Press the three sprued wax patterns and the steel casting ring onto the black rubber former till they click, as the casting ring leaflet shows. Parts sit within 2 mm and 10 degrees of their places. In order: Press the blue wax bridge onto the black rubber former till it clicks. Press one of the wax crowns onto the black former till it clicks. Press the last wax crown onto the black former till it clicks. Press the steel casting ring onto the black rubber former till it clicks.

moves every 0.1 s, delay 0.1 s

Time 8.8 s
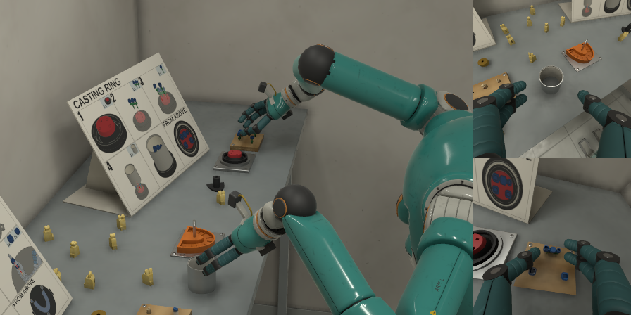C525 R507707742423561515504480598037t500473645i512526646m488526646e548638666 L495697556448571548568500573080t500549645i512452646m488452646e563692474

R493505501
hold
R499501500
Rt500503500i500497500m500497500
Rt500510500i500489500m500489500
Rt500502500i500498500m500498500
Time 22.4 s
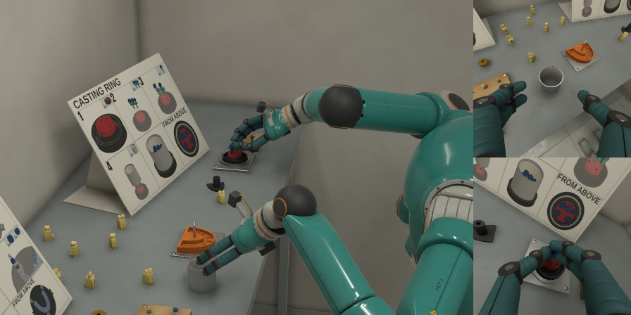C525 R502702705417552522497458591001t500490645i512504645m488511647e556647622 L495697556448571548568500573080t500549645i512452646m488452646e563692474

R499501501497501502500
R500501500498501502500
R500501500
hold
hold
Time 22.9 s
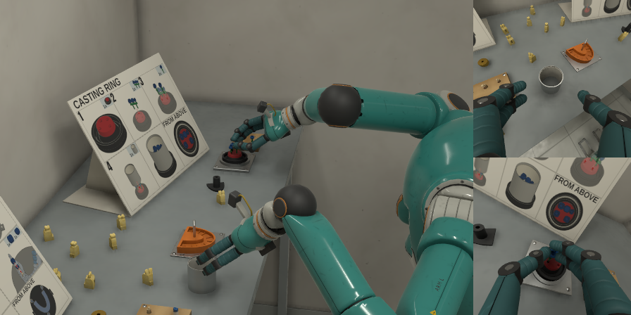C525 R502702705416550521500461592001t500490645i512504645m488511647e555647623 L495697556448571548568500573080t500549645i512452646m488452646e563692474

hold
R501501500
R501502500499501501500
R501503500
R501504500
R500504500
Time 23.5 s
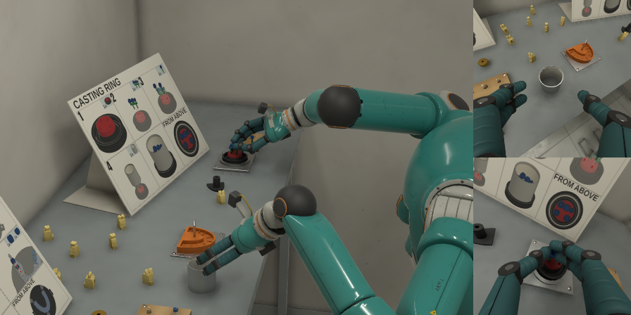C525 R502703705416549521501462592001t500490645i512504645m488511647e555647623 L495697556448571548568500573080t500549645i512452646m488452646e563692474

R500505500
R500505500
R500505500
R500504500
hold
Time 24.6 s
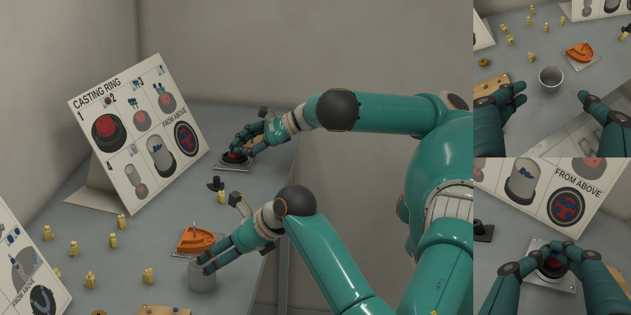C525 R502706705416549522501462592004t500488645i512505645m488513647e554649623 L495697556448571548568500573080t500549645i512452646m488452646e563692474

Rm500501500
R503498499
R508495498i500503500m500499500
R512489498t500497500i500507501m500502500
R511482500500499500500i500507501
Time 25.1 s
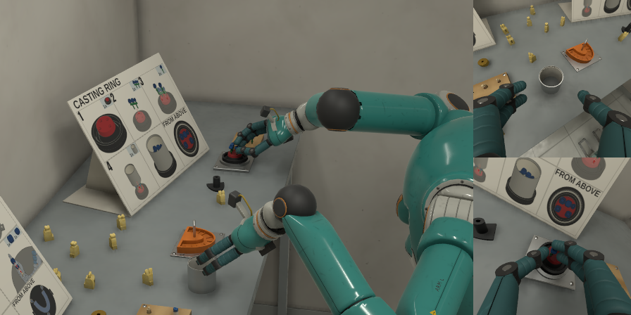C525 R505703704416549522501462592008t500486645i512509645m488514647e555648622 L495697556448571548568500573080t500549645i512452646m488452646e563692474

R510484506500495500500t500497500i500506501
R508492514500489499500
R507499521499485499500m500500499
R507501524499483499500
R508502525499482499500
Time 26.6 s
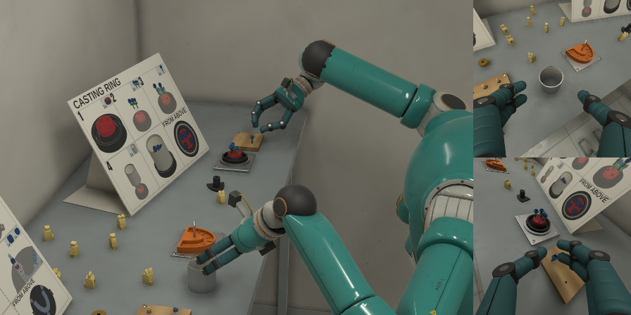C525 R518702736430553452431466564015t500484645i512515646m488516646e553642695 L495697556448570548568500573080t500549645i512452646m488452646e563692474

R503506511500498500500e509499517
R502505507e506499510
Re505496506
R500501501
hold
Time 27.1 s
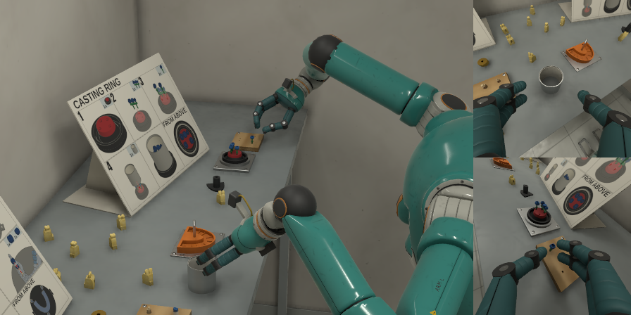C525 R519704739431553451430466562015t500484645i512515646m488516646e557641701 L495697556448570548568500573080t500549645i512452646m488452646e563692474

hold
hold
R495504496501501500500
R490509492
R488510490501501500500
R490509492501502500500
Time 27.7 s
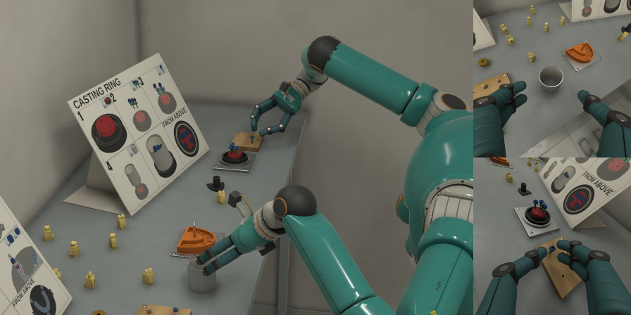C525 R517707737430553452430465563015t500484645i512515646m488516646e556642699 L495697555448571548568500573080t500549645i512452646m488452646e563692474

R492506494
R494504496
hold
R499501499t500504500i500497500m500497500
R500501500501499500500t500505500i500496500m500496500
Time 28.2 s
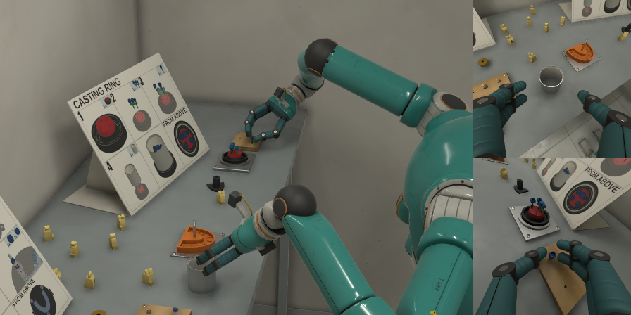C525 R513709735429554454431465564015t500484645i512515646m488516646e554643696 L495697556448571548568500573080t500549645i512452646m488452646e563692474

R500500500502499501500t500505500m500496500
R500500500502499501500t500505500i500496500m500496500
R500500500502499501500t500505500i500496500m500495500
Rt500499500i500496500m500501500
Ri500496500m500500499
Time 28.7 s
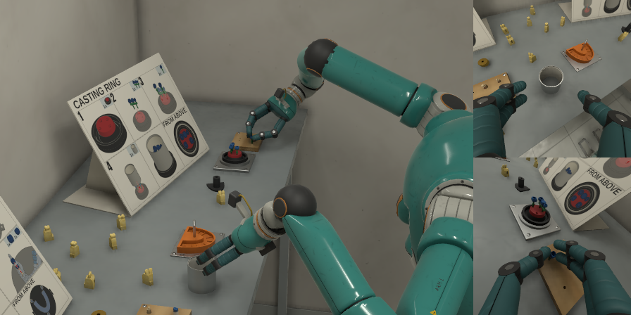C525 R513709735430554454431462561005t500489646i512510646m488512647e554643696 L495697556448571548568500573080t500549645i512452646m488452646e563692474

Rt500499499i500496500m500500499
Rt500502499i500501500m500498499
Rt500506498i500499499m500496499
Rt500507498i500498499m500494499
Rm500494498
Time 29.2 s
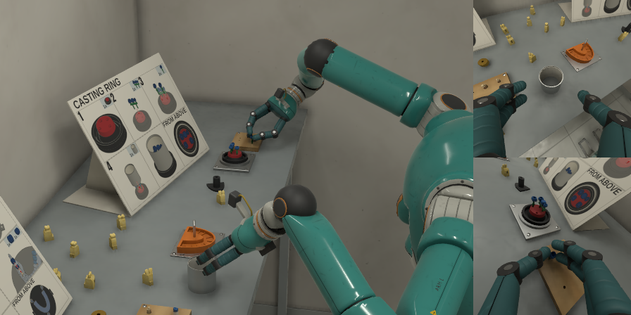C525 R513709735430554454431462561003t500490645i512507646m488513647e554643696 L495697556448571548568500573080t500549645i512452646m488452646e563692474

Ri500498499
Rm500493497
Lt500496500i500504500m500504500
R500499500 L496505503t500493500
R500498500 L491511506500501499500t500496500i500503500m500503500
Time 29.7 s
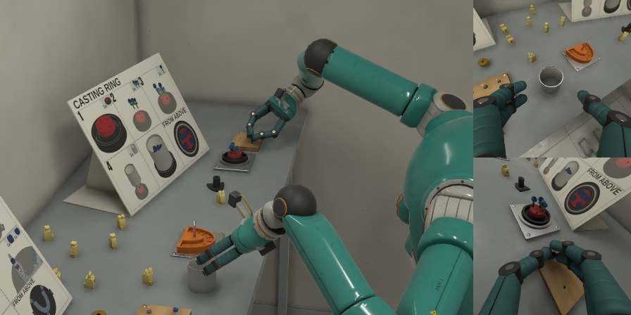C525 R513709735430554454431462561000t500491645i512504645m488512647e554643696 L494698556448571548568500573075t500546645i512455646m488455646e563692475

R500497500 L488514508t500497500i500503500m500503500
R500495500t500503499m500494498 L487514508500501500500t500487499i500512499m500512499
R500492500t500501500i500502501m500495499 L489513508t500497500i500503500m500503500
R500489500 L491512508t500501500
R500487499t500502499 L492512508i500496501m500496501
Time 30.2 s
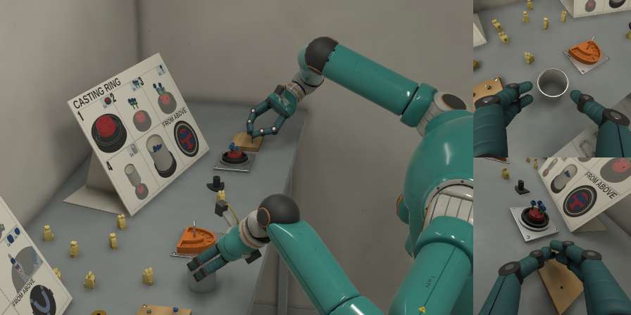C525 R513706735430554454431462561001t500490645i512505645m488512647e554641695 L489705560449571549569500572059t500538645i512462646m488462646e560692476

R499486498m500496498 L492512508
R496487491 L492511507
R494489482 L493509507t500496501i500503500m500503500
R490493472499501503500 L496506504t500495501i500505500m500505500
R487497465498502505500 Lt500495500
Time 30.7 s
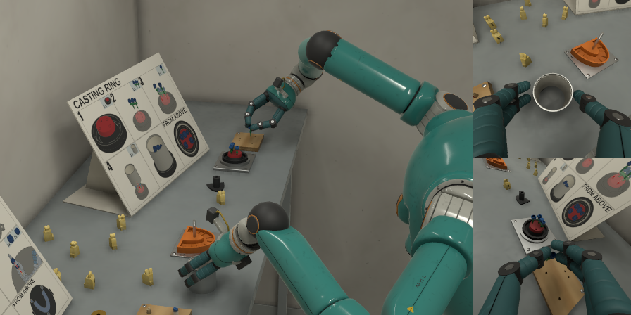C525 R511700730429554454431461561002t500490645i512506646m488512647e554636690 L485710564449571549569500572064t500541646i512459647m488459647e556694479

R487499464498502505500 Lt500495500i500505500m500505500
R489500468499502505500 L500500500t500495500i500505500m500505500
R491502475499501504500 Lt500495500i500505500m500505500
R494502482499500503500 Lt500501500i500505500m500505500
R497504491 Lt500495499i500503499m500504499
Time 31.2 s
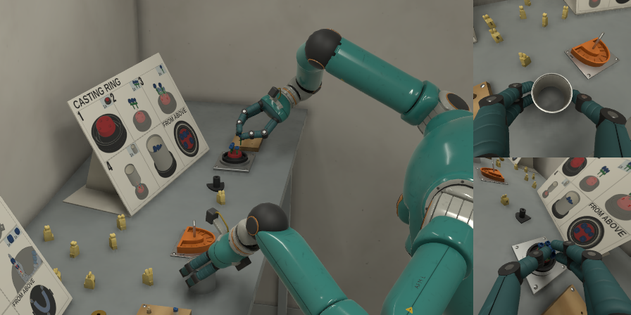C525 R505700713423546455437457565002t500490645i512506646m488512647e552632678 L485711564449571549569500572052t500535646i512466647m488466647e556694479

R499506497 Lt500482495i500512497m500513497
R499506500 Lt500469490i500520495m500520495
Lt500466487i500524493m500524493
Lt500466488i500525493m500526493
Lt500467488i500526493
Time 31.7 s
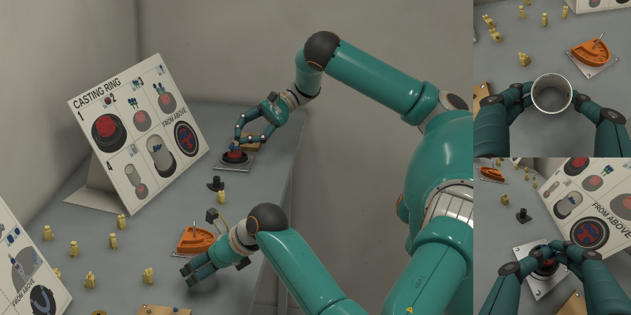C525 R504702712423545455437457565002t500490645i512506646m488512647e551633677 L485711564449571549569500572048t500532645i512467646m488467646e556694479

hold
R500500500500501500500
hold
hold
R500501500500501501500
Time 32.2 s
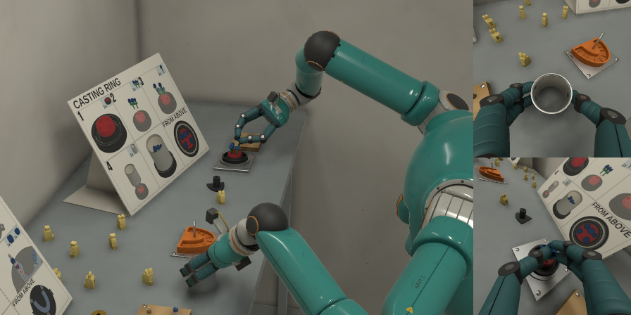C525 R504702712423545456438457565002t500490645i512506646m488512647e551633676 L485711564449571549569500572048t500532645i512467646m488467646e556694479

R500502501500503501500
R501502501500503501500
R500501500500503501500
hold
R500500500
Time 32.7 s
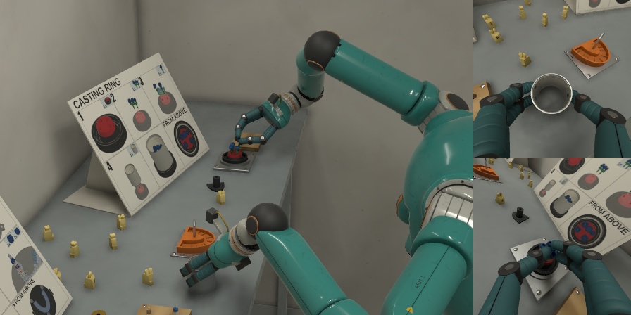C525 R504702712420544459441456568002t500490645i512506646m488512647e552632676 L485711564449571549569500572048t500532645i512467646m488467646e556694479

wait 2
R500501500501500500500
hold
R500503500501499500500
R500504500
R500505500
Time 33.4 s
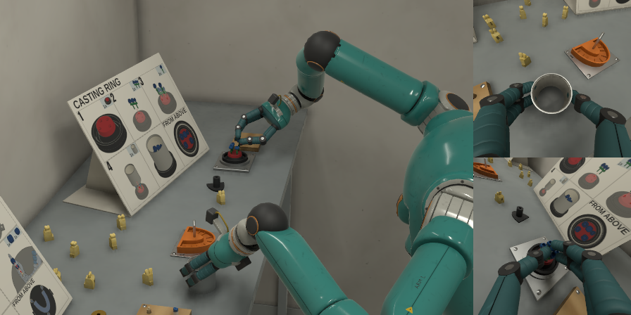C525 R505703712420544459441455567002t500490645i512506646m488512647e551633676 L485711564449571549569500572048t500532645i512467646m488467646e556694479

R499505500
R499505500
R500504499
R500504499
hold
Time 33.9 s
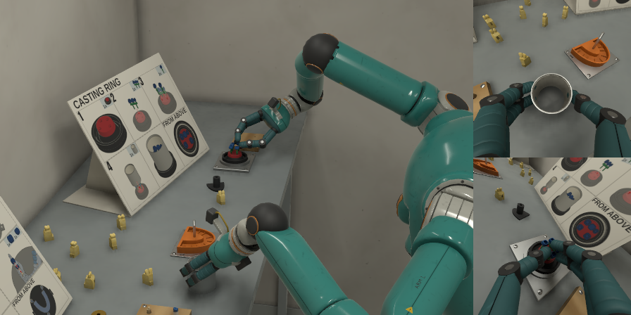C525 R504705712420544459441455567002t500490645i512506646m488513647e551634676 L485711564449571549569500572048t500532645i512467646m488467646e556694479

hold
Rt500503499i500499500m500494498
R500502500m500493498
R500500500500500500500t500504499
hold
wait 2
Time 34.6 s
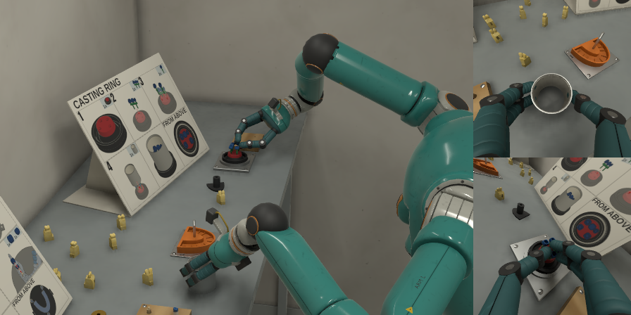C525 R504705712420544459441455567001t500491645i512505646m488513647e551634676 L485711564449571549569500572048t500532645i512467646m488467646e556694479

R500500500
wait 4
Rt500502499m500496499
Rt500499500m500499500
Rt500498500i500502500m500502500
Rt500498500i500503500m500503500
hold
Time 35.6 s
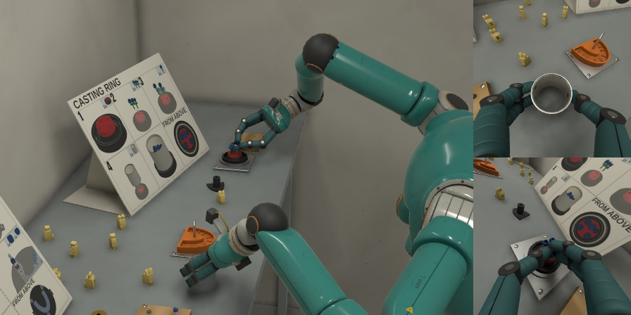C525 R505705712420544459441455567004t500489646i512506646m488514647e551634676 L485711564449571549569500572048t500532645i512467646m488467646e556694479

Rt500499500m500501500
R501500501
R503501502
R504501502t500499500i500503500m500499500
R505501501i500503501m500497500
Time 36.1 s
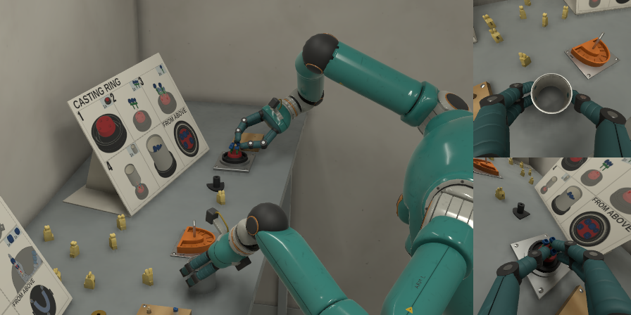C525 R505705712420544459441455567007t500488646i512508646m488515647e551634677 L485711564449571549569500572048t500532645i512467646m488467646e556694479

Ri500503501
Ri500502501
R500500500
hold
Ri500501500
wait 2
R500501501
R499503501
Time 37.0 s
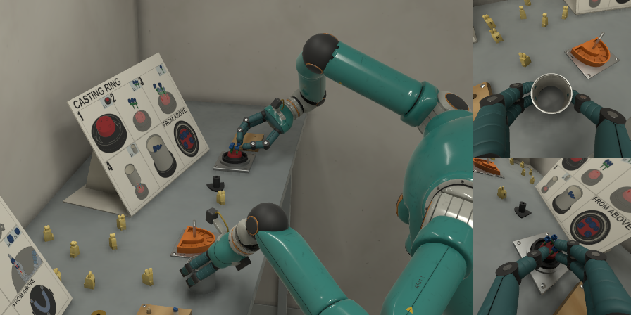C525 R506706713420544459441455567008t500487646i512512647m488512647e551634677 L485711564449571549569500572048t500532645i512467646m488467646e556694479

R498504500
R499504500
R500503500
hold
hold
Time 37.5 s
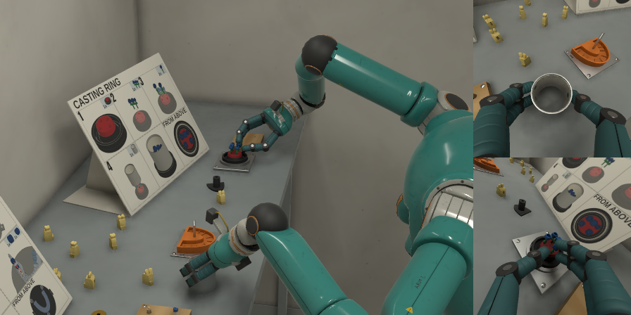C525 R506707713420544459441455567008t500487646i512513647m488512647e550636678 L485711564449571549569500572048t500532645i512467646m488467646e556694479

hold
R500502500i500499500
R500504500
hold
hold
R500499500i500498499 L500491502
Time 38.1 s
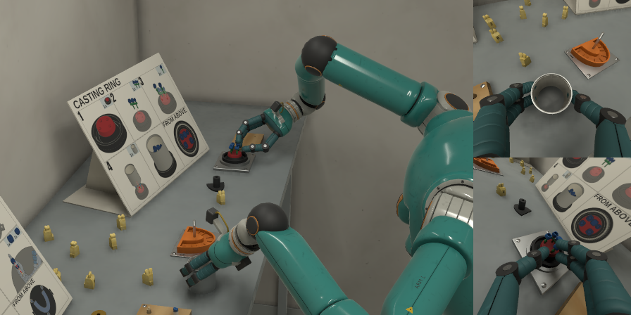C525 R506708713420544459441454567009t500487646i512513647m488512647e550636678 L485711564449571549569500572048t500532645i512467646m488467646e556694479

R501495501i500497499 L500480504
R505489502 L501468507
R509484505t500496500i500503500m500504500 L502461511
R511483511500502500500t500487500i500513500m500512500 L503464525500501500500
R511485517500504500500t500482500i500519500m500518500 L504474539500502500500e466491525
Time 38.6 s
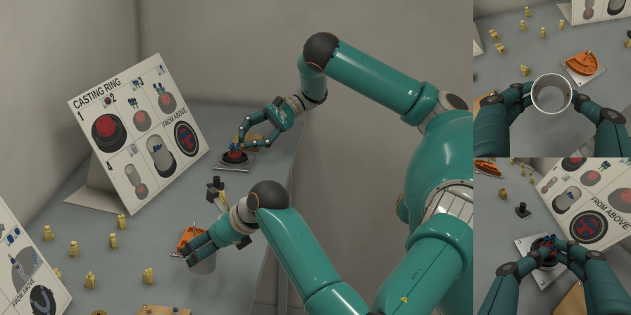C525 R508704714420544459441455567009t500487646i512512646m488513647e552633678 L485699567449571549569500572048t500532645i512467646m488467647e551688481

R510488526500506500500 L505486549500503500500e462501533
R509492533500508500500 L505496553500504500500e462506540
R509493535500510500500 L505500554500504500500
R510492536500510500500 L506500554500503500500
R510493536500510500500 L506500553500503501500
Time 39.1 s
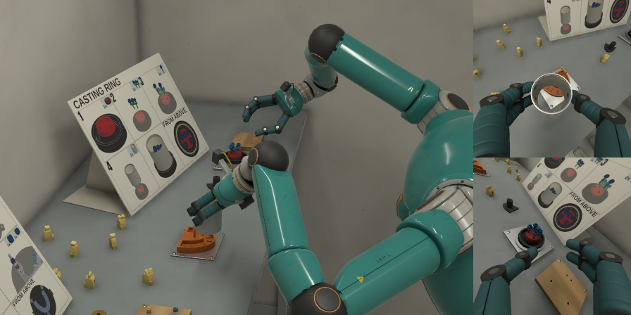C525 R513698728416544470450455574044t500469646i512530646m488530647e555630684 L488692592452571551573500568048t500532645i512467646m488467647e532687499

R510493536500510500500 L506501554500503501500
R509493535500510500500 L506501554500504500500
R508493532500509500500 L505500554501504500500
R507495525500507500500 L505500554501503500500
R505497518501505500500 L506501554500503500500
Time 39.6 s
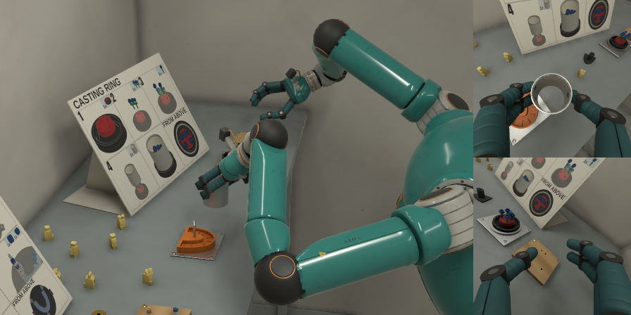C525 R518694747412544485463455582045t500469646i512530646m488531647e559630693 L491692621455571554577500564048t500532645i512467646m488467647e519688525

R502499509 L506501554500503500500e492499551
R501499503500501500500 L506500554500504500500e496499550
R500499500 L506500553500504500500
L506500553501503501500
L506502554501503500500
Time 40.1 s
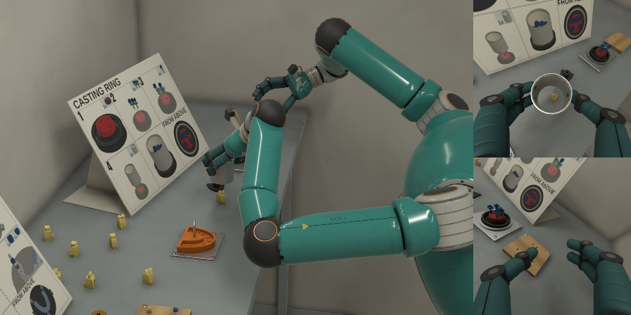C525 R520693752411544489467455583045t500469646i512530646m488531647e560630695 L494693653459571557581500558048t500532645i512467646m488467647e516685557

L506501554501503500500
L506500553500503500500
L506500553500504500500
L506500554501504500500t500468489m500527492
L506501553501503500500
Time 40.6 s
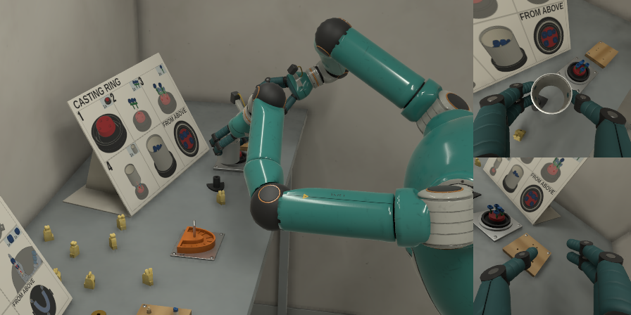C525 R520693752411544489467455583045t500469646i512530646m488531647e560630695 L497693679462571559584500554048t500532645i512467646m488467647e520680577

L505500550501503500500
L505500544501503500500e523489539
L504501534e521492531
L502502524501501500500e516493522
L500503514e510498512
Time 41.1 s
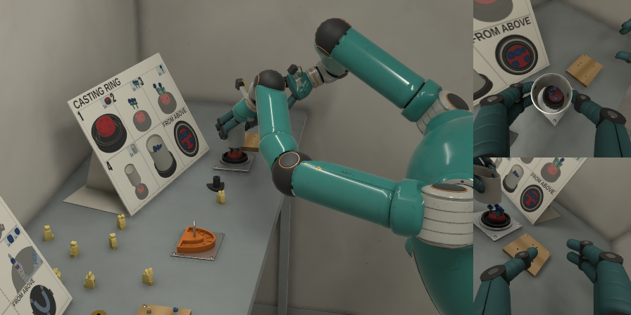C525 R520693752411544489467455583045t500469646i512530646m488531647e560630695 L500694704465571561587500549048t500532645i512468646m488467646e531674598

L500505506
L500504502
hold
hold
hold
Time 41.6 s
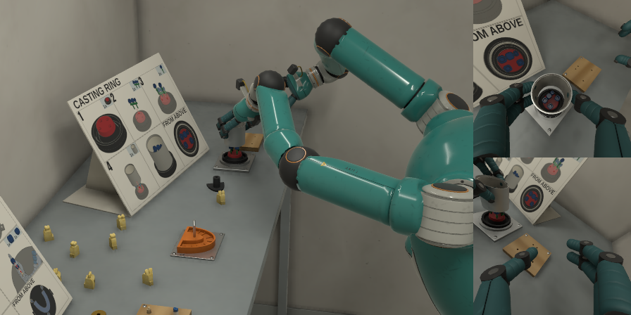C525 R520693752411544489467455583045t500469646i512530646m488531647e560630695 L500695708465571562587500549048t500532645i512468646m488467646e534674602

hold
L500502501498500500500
L500506502496500499500
L501513502
L500518500
L499518500
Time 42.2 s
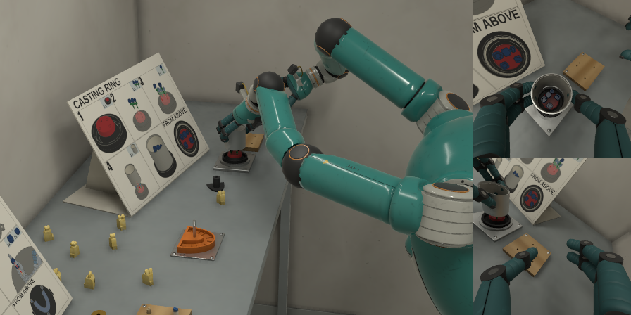C525 R520693752411544489467455583045t500469646i512530646m488531647e560630695 L500699709466573559587501549048t500532645i512468646m488467646e536673604

L499514500500500500500
L500511500
L501509500
L500505500
hold
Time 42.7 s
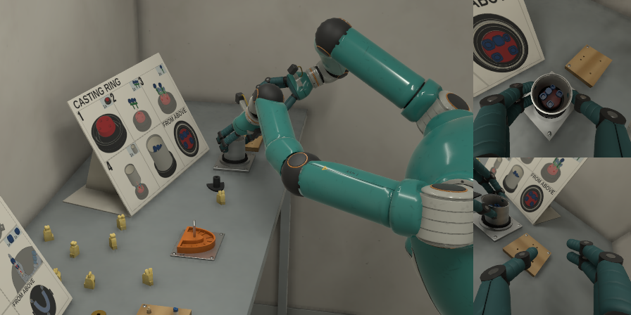C525 R520693752411544489467455583045t500469646i512530646m488531647e560630695 L500706709466573559587501549048t500532645i512468646m488467646e536677603

hold
L499494501
L500487500
L501481500
L501481500
L500483500
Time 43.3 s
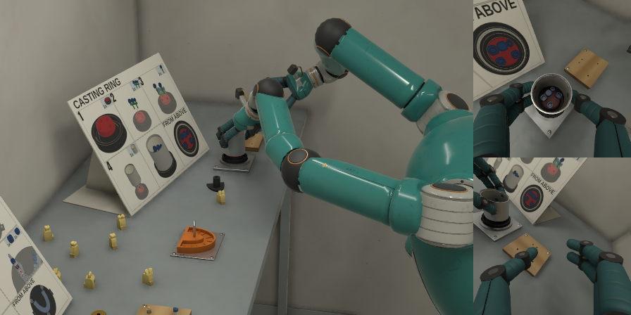C525 R520693752411544489467455583045t500469646i512530646m488531647e560630695 L500701709466573559587501549048t500532645i512467646m488467646e536675603

L500487500
L500492500
L500497500
hold
L500500500
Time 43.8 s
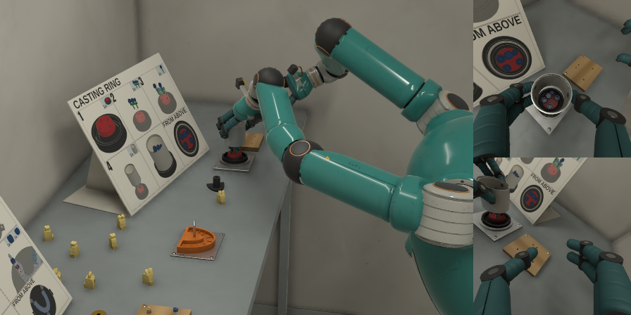C525 R520693752411544489467455583045t500469646i512530646m488531647e560630695 L500696709466573559587501549048t500532645i512468646m488467646e536671604

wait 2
L500505500
L500511500499500500500
L499516500
L499516500
L500514500
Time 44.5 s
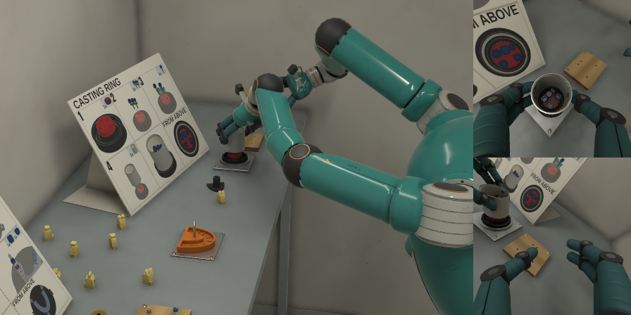C525 R520693752411544489467455583045t500469646i512530646m488531647e560630695 L500701709466574558587502549048t500532645i512468646m488467646e536673604

L500511500
L500508500
L500507500
L500505500
hold
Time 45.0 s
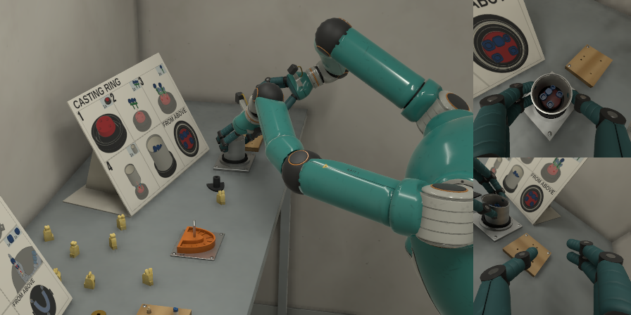C525 R520693752411544489467455583045t500469646i512530646m488531647e560630695 L500706709466574558587502549048t500532645i512468646m488467646e536677603

hold
L500500500
L500498500
L500497500
hold
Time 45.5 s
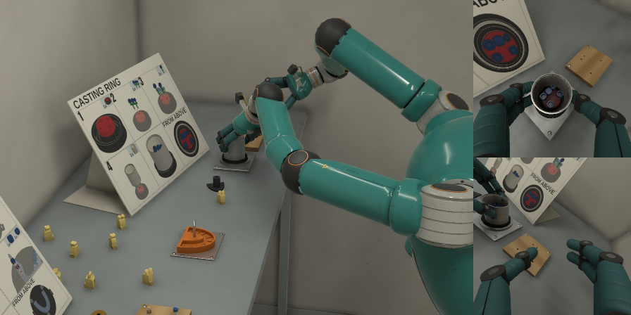C525 R520693752411544489467455583045t500469646i512530646m488531647e560630695 L500705709466574558587502549048t500532645i512468646m488467646e536676603

hold
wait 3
L500500499
L500501499
L500502500
L500503500
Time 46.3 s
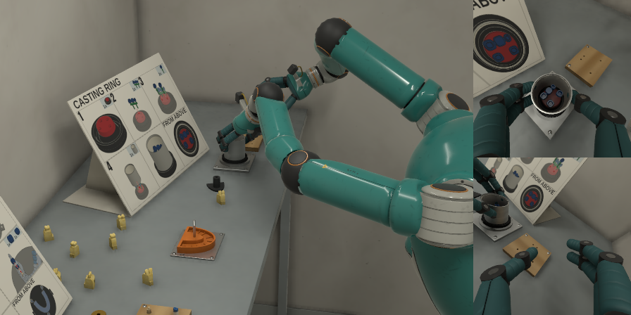C525 R520693752411544489467455583045t500469646i512530646m488531647e560630695 L500705708466574558587502549048t500532645i512468646m488467646e536676603

L501502500
hold
hold
L500500500
L500502500
L500504500
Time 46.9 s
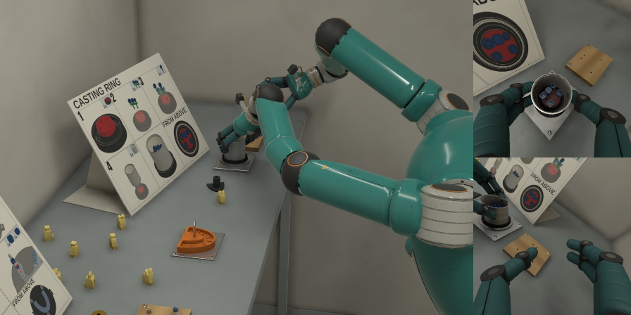C525 R520693752411544489467455583045t500469646i512530646m488531647e560630695 L500706709466574558587502549048t500532645i512468646m488467646e535677603

L500505500
L500506500
L500508500
L500510500
L499512500
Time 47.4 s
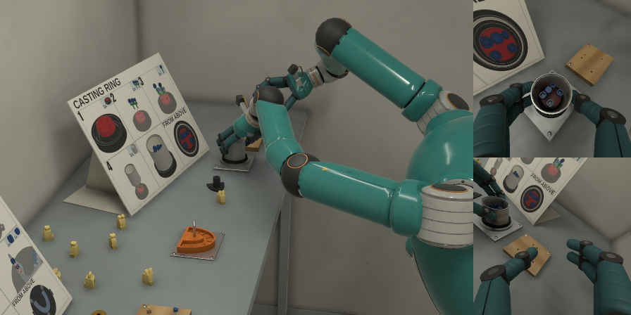C525 R520693752411544489467455583045t500469646i512530646m488531647e560630695 L500707709466573559587502549048t500532645i512467646m488467646e535678603

L499514500
L499517500
L499518500t500467488m500526493
L499520500
L499501501499500499500
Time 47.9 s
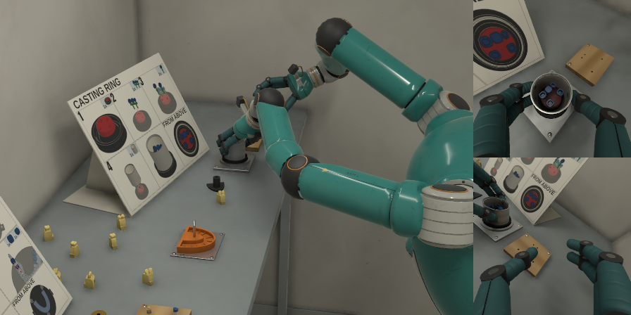C525 R520693752411544489467455583045t500469646i512530646m488531647e560630695 L501708709465572560587502548048t500532645i512467646m488467646e535679602

L499500500
hold
hold
hold
hold
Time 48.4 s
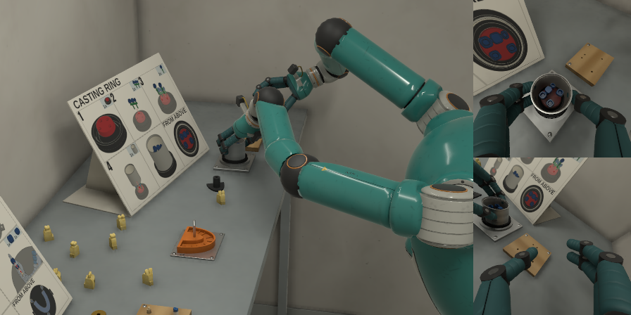C525 R520693752411544489467455583045t500469646i512530646m488531647e560630695 L500707709466573559587502548048t500532645i512467646m488467646e535678602

L500503499499500499500t500481495i500515497m500515497
L500504499t500498500i500502500m500502500
L501502499t500501500i500499500m500499500
L501500498t500502500i500498500m500498500
L503495494t500503500i500497500m500497500
L505488490t500507500i500494500m500493500
L506482488t500515500i500486500m500487500
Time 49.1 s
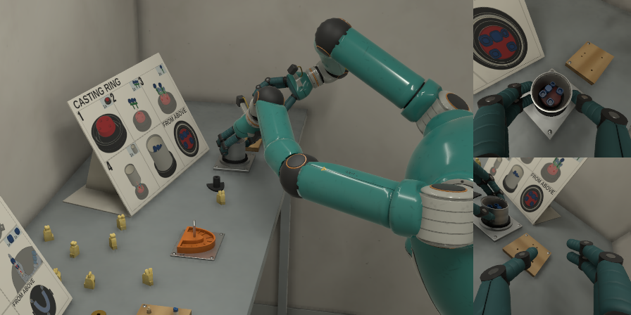C525 R520693752411544489467455583045t500469646i512530646m488531647e560630695 L501707708466574558587502548054t500535645i512464647m488465646e534678601

L507480488t500513500i500488500m500489500
L509475486t500508500i500493500
L510470483
L510467482
L510469483
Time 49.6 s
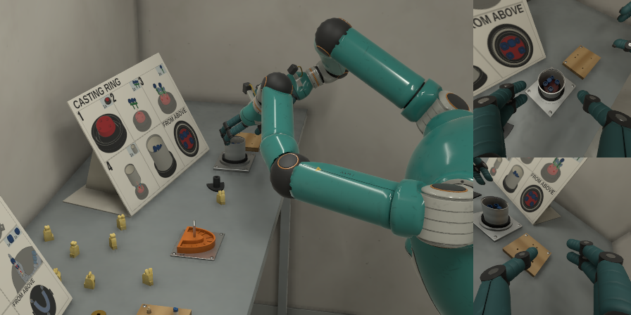C525 R520693752411544489467455583045t500469646i512530646m488531647e560630695 L506693699466573559587501549079t500549645i512452647m488453647e528672594

L508475487
L505483491e498493498
L503492496e500499500
L501498499
hold
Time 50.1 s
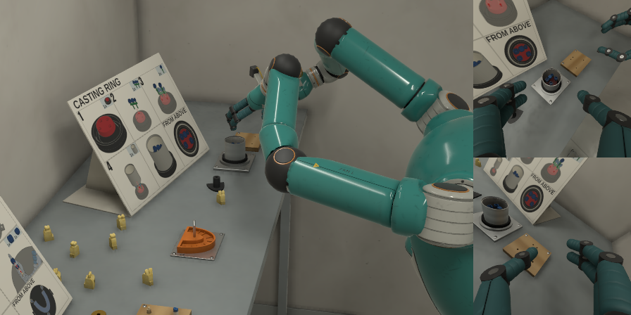C525 R520693752411544489467455583045t500469646i512530646m488531647e560630695 L509683694466574559587501549079t500549645i512452647m488452647e527669592

hold
hold
hold
hold
hold
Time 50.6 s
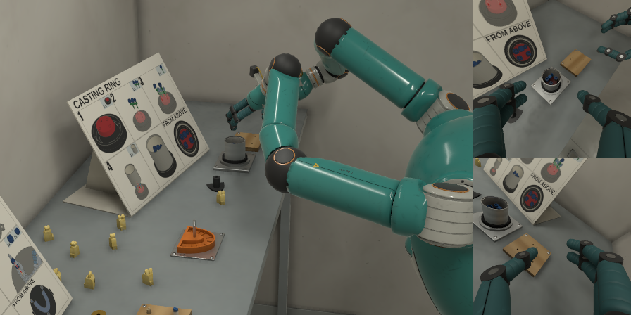C525 R520693752411544489467455583045t500469646i512530646m488531647e560630695 L509683694466574559587501549079t500549645i512452647m488452647e527669592

hold
hold
